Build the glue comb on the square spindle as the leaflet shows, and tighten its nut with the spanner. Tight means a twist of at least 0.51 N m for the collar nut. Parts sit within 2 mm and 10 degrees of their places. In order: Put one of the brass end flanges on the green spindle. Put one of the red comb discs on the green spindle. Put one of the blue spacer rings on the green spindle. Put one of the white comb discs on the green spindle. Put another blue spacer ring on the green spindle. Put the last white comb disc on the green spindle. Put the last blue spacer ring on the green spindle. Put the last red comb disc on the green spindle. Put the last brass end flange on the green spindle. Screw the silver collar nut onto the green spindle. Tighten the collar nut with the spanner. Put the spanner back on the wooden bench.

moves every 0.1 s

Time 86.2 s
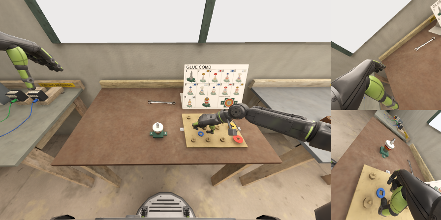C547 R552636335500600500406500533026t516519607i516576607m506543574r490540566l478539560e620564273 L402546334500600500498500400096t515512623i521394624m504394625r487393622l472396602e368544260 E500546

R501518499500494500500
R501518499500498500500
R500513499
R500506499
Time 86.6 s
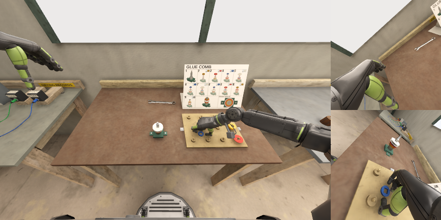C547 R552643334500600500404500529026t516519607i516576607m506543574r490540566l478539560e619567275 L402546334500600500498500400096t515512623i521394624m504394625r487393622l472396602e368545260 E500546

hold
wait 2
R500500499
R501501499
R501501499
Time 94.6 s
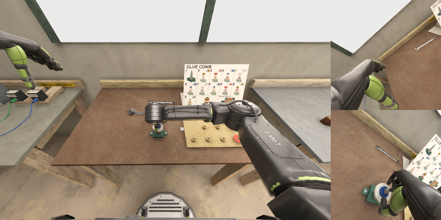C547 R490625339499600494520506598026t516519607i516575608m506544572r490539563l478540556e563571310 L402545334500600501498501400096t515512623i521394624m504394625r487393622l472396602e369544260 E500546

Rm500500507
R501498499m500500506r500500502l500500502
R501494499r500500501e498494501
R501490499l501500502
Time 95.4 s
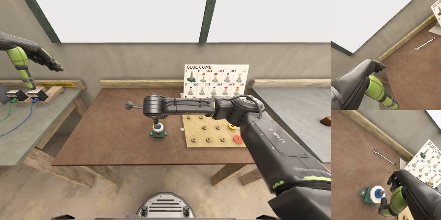C547 R490614338499600494520506598025t516519607i516574607m506544575r490540566l479539559e563566311 L402546334500600500498500400096t515512623i521394624m504394625r487393622l472396602e369545259 E500546

R501479499
R501487499
R501493499
hold
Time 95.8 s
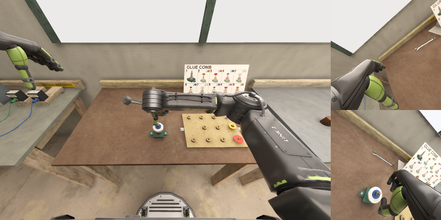C547 R490610338500600494520506598025t516519607i516574607m506544574r490540566l478539560e563563311 L402546334501600500498500400096t515512623i521394624m504394625r487393622l472396602e369545259 E500546

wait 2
Rt500500501i500501503m500500501
Rt501496508i500508510m500501511
Rt503486515i501519516m499514534
Rt498476515i505526513m499536546
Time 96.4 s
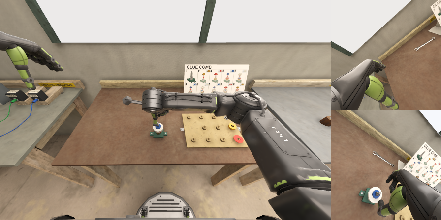C547 R490610338500600494520506598047t518509619i517591622m505550601r490540566l478539560e563563311 L402546334500600500498500400096t515512623i521394624m504394625r487393622l472396602e369545259 E500546

Rt499475507m501556535
Rt500485501i506506501m501547515
Rt499494499i503503499m501527501
Rt499497499
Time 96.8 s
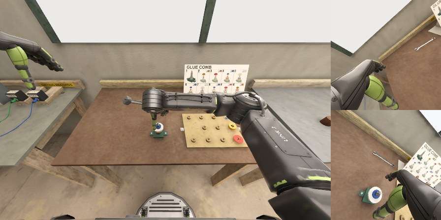C547 R490610338500600494520506598096t516489623i523603625m506605625r490540566l478539560e563563311 L402546334500600500498500400096t515512623i521394624m504394625r487393622l472396602e369545259 E500546

hold
Ri501503499m500501500
Rt500504501i501499500m500497500
R505499499500499500500t500518502i501490500m500487500
R510500498i500490500e510498499
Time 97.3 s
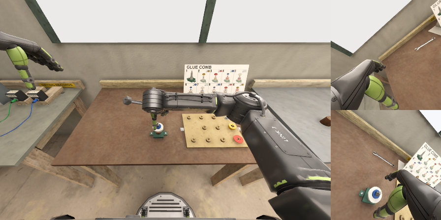C547 R491610338500600494519506598090t515494624i524598627m506601625r490540566l478539560e564563311 L402546334501600500498500400096t515512623i521394624m504394625r487393622l472396602e369545259 E500546

R520501497500497500500t500514500i500493498m500487500e521498497
R531502495501495500500t500505500i500492499m500495500e533500494
R542504494501494500500t499503500i500495500m500495500e545502489
R549504494501492500500t500503500i500499500m500499500e553502483
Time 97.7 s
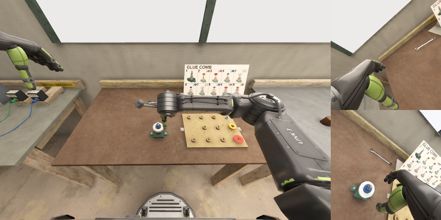C547 R503611337500600494513506599066t515507624i524587625m506590625r490540566l478539560e577563308 L402546334501600500498500400096t515512623i521394624m504394625r487393622l472396602e369545259 E500546

R553504493501492500500t500507500i500499500m500497500r500501499l501501498e557499477
R553505493501492500500t500499500m500499500r500500501l501500500e554499472
R553504493501491500500t500498500i500498500m500497500r500500501e553498466
R553504493501491500500l500500501e552498460
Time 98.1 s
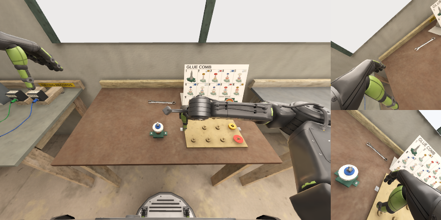C547 R526614334500600496500504600062t515509624i524586625m506587625r490540566l479539560e601563295 L402546334501600501498501400096t515512623i521394624m504394625r487393622l472396602e368545259 E500546

R553504493501492500500e549497455
R553505493501492500500e544496451
R553505493501492500500e538494449
R554505493501492500500
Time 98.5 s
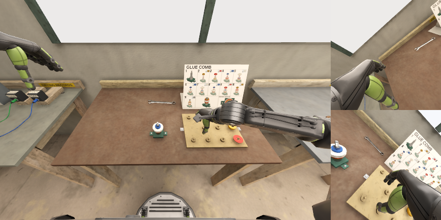C547 R548616331501600497487503599062t515509624i524585625m506585625r490540566l479539560e620561274 L402546334501600500498500400096t515512623i521394624m504394625r487393622l472396602e368545259 E500546

R554504494501492500500
R554504494501491500500
R553506493501491500500
R552508493501492500500
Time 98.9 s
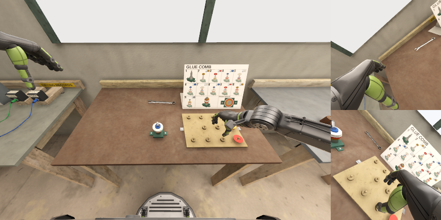C547 R571619328500600498475502597062t515509624i524585625m506585625r490540566l479539560e630558251 L402545334500600501498501400096t515512623i521394624m504394625r487393622l472396602e368545260 E500546

R551511494501492500500
R550515494501491499500
R544518494501492499500
R537518495501493499500
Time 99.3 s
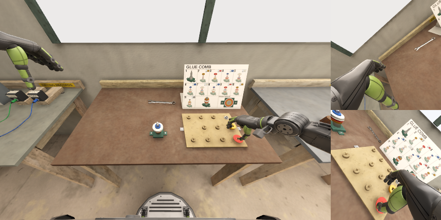C547 R592625325500600499463501593062t515509624i524585625m506585625r490540566l479539560e632555237 L402545334500600500498500400096t515512623i521394624m504394625r487393622l472396602e368545260 E500546

R527514496501495500500
R516509497500497500500
R508505498500498499500
hold
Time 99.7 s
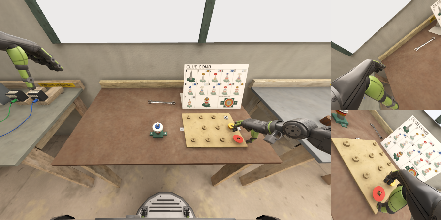C547 R600630324500600500458500591062t515509624i524585625m506585625r490540566l479539560e632555235 L402545334500600500498500400096t515512623i521394624m504394625r487393622l472396602e368545260 E500546

hold
hold
hold
R499498499
R498499499
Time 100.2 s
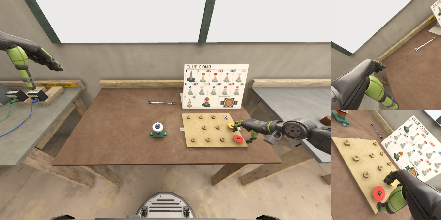C547 R600630324501600500458500591062t515509624i524585625m506585625r490540566l479539560e632555235 L402545334500600500498500400096t515512623i521394624m504394625r487393622l472396602e368545260 E500546

R498499499
hold
hold
R500502499
R500506498500500501500
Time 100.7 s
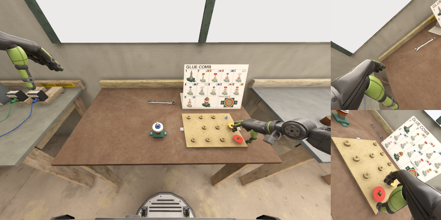C547 R600630324500600500458500591062t515509624i524585625m506585625r490540566l479539560e632555236 L402546334500600500498500400096t515512623i521394624m504394625r487393622l472396602e368545260 E500546

R500511498
R500514499
R500512499
R500508499
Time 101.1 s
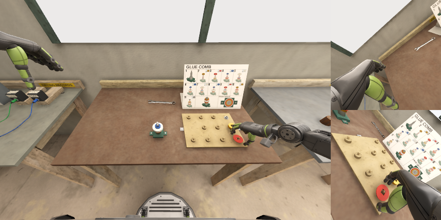C547 R600636324500600500458500591062t515509624i524585625m506585625r490540566l479539560e632556237 L402545334500600500498500400096t515512623i521394624m504394625r487393622l472396602e368545260 E500546

R500503499
hold
hold
Rt500505500i500494500m500495500
hold
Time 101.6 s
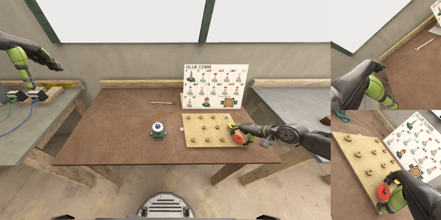C547 R600637324500600500458500591060t515510624i524584625m506584625r490540566l479539560e632556238 L402546334500600500498500400096t515512623i521394624m504394625r487393622l472396602e368545260 E500546

Ri500495500m500495500
Rt500504500i500495500m500495500
Rt500504500i500495500m500495500
Rt500504500i500495500m500495500
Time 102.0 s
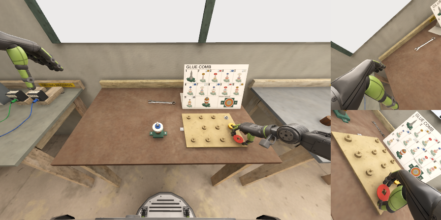C547 R600637324500600500458500591047t515515625i524577625m506577625r490540566l479539560e632556238 L402546334500600500498500400096t515512623i521394624m504394625r487393622l472396602e368545260 E500546

Rt500499500i500500501m500495500
Rt500502500i500499500m501500500
Rt500505499i500498499m500500499r500500498l500500498
Rt500507499i500497499m500499499r500500497
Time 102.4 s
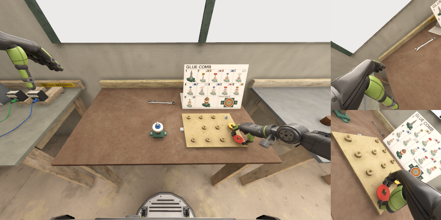C547 R600637324500600500458500591046t515515624i524576625m506576625r490540565l479539559e632556238 L402546334500600500498500400096t515512623i521394624m504394625r487393622l472396602e368545260 E500546

Rr500500497l500500497
Rt500504500r500500497
Rr500501498l500501498
Rr500501498
R500494499
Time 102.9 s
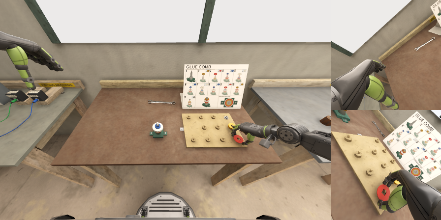C547 R600637324500600500458500591046t515515624i524575625m506576625r490541561l478540556e632556238 L402546334500600500498500400096t515512623i521394624m504394625r487393622l472396602e368545260 E500546

R499488499
R495479499
R487473501
R472476504500501500500
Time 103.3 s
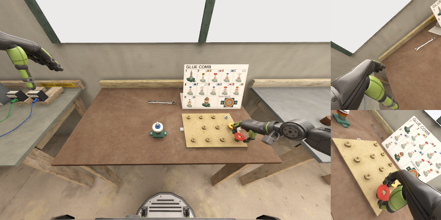C547 R597629324500600500458500591046t515515624i524575625m506576625r490541561l478540556e632555236 L402545334500600500498500400096t515512623i521394624m504394625r487393622l472396602e368545260 E500546

R458484506500502500500
R451488507500503500500
R450488508500503501500e497504530
R450488508500502501500t501505500m500498500l501500499
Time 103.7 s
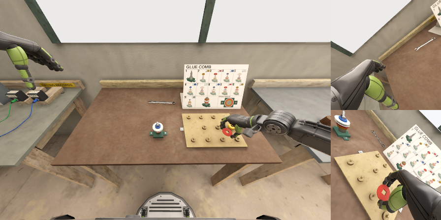C547 R578624328500600500461500592046t515515624i524575625m506576625r490541561l478540556e631557246 L402546334500600500498500400096t515512623i521394624m504394625r487393622l472396602e368545260 E500546

R451488507500502500500
R451490506500503500500
R451489507500503501500
R451489507500503501500
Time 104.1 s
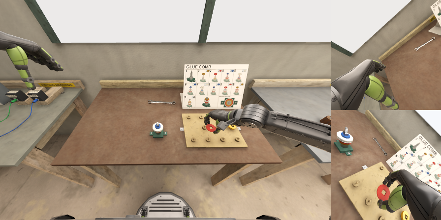C547 R556619332500600500465500594045t515516625i524575625m506576625r490541561l479540555e626560263 L402545334500600500498500400096t515512623i521394624m504394625r487393622l472396602e368545260 E500546

R451489507500503500500
R451489507500503500500e471502546
R451489507e468500544
R451489507500502501500e463501542
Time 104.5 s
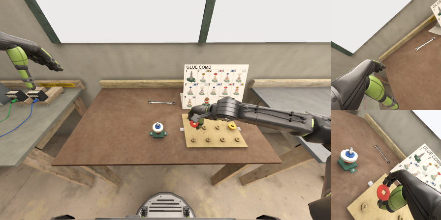C547 R535615336500600500468500595045t515516625i524575625m506576625r490541561l479540555e614562283 L402546334500600501498501400096t515512623i521394624m504394625r487393622l472396602e368545260 E500546

R451489506500503501500e461501539
R452488506501503500500e456499537
R452488507501503500500e456497533
R452489507
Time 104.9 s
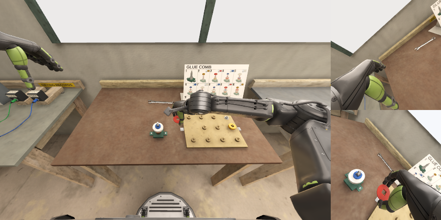C547 R514610340500600500473500596045t515516625i524575625m506576625r490541561l479540555e596561299 L402546334500600500498500400096t515512623i521394624m504394625r487393622l472396602e368545259 E500546

R454490506500502500500
R459493506500502500500
R468497505500502501500
R482503502
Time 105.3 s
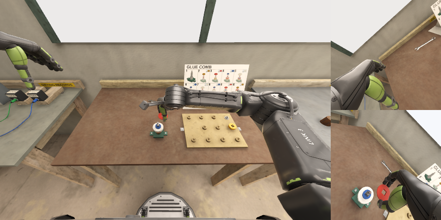C547 R496607343500600500476500597045t515516625i524575625m506576625r490541561l479540555e579561308 L402546334501600500498500400096t515512623i521394624m504394625r487393622l472396602e369545259 E500546

R494507500
R500506499
hold
hold
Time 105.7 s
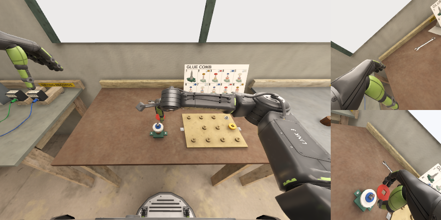C547 R494610343500600500476500597045t515516625i524575625m506576625r490541561l479540555e577562308 L402545334500600501498501400096t515512623i521394624m504394625r487393622l472396602e369544260 E500546

hold
hold
hold
R502499499
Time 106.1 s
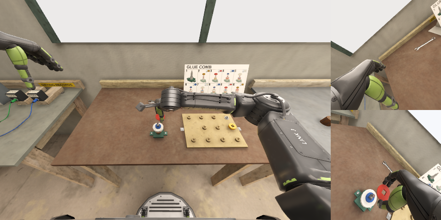C547 R494610343500600500476500597045t515516625i524575625m506576625r490541561l479540555e577562308 L402546334501600500498500400096t515512623i521394624m504394625r487393622l472396602e369545259 E500546

R503499499
hold
hold
hold
R500500497500501499500
